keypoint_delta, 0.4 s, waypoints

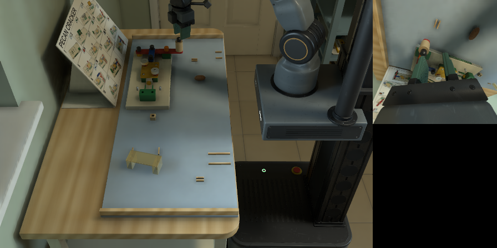R -35 877 1382, 0 100 0, 53 0 -85, 34. Base. Camera 1025, -2 70 72, 100 2 0

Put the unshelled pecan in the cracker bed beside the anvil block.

R557573400525500507474500491 B500500500
